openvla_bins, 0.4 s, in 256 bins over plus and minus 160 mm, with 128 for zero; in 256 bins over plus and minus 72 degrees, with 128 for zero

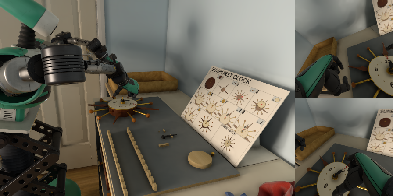R -103 -20 1028, -32 56 76, 91 -6 42, 71, tips 15 -12 123, 16 103 124, 7 43 74, -10 40 66, -21 40 60. L -177 -109 1187, 8 98 19, -84 17 -52, 13, tips 17 -27 107, 17 -67 108, 6 -43 74, -10 -40 66, -21 -39 60. Base. Camera 457, 3 -94 -34

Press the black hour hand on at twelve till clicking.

133 133 128 143 97 121 188 128 128 128 128 128 128 128 128 128 128 128 128 128 128 128 146 152 96 122 119 120 35 128 128 128 128 128 128 128 128 128 128 128 128 128 128 128 128 128 128
